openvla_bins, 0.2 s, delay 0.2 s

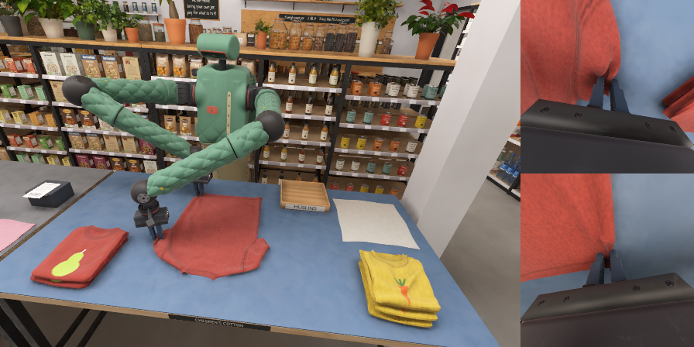R -302 99 1220, -4 87 49, -99 -8 6, 12. L -398 244 952, 1 87 50, -98 10 -16, 12. Base. Camera 711, 5 -87 -49

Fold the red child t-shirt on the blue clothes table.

131 128 128 128 128 128 14 131 128 129 129 128 128 15 128 128 128
